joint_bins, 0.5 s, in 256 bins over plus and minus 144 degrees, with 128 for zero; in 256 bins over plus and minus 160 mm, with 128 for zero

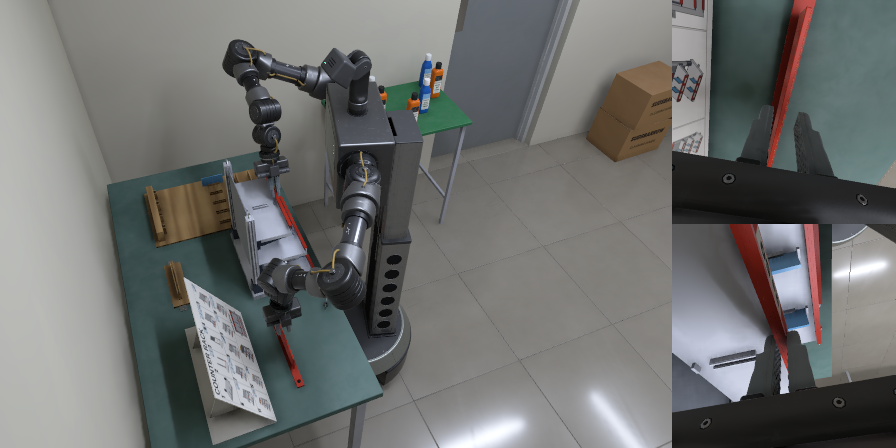R joints 113 3 -100 125 -50 6 111, 330 62 1152, -8 34 -94, -97 -26 -2, 9. L joints 96 78 -124 120 -65 -13 -125, 332 486 952, 0 0 -100, -96 -27 0, 22. Torso joints 862. Base. Camera 320 1462 2428, -10 -69 -72, -99 12 3

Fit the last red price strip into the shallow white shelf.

127 128 127 128 128 127 127 0 128 128 128 128 128 128 128 52 128 128 128 128
